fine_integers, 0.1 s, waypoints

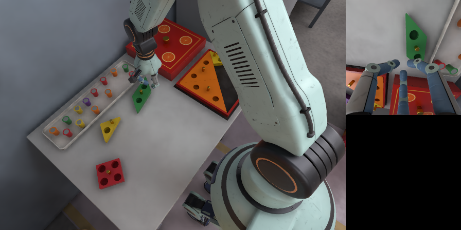R 459 -103 867, -1 0 -100, 94 -35 0, 20, tips 0 -18 147, 16 9 147, -16 9 146. Base. Camera 84 231 1514, 30 -37 -88, -79 -61 -1
45873,-10286,86688,-25839,-17852,107,2020,0,-1822,14654,1579,882,14655,-1552,909,14643,0,0,0

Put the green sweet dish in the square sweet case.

48233,-7523,85051,-26574,-16766,-89,2017,0,-1761,14654,1489,825,14602,-1576,933,14656,-21,-41,0
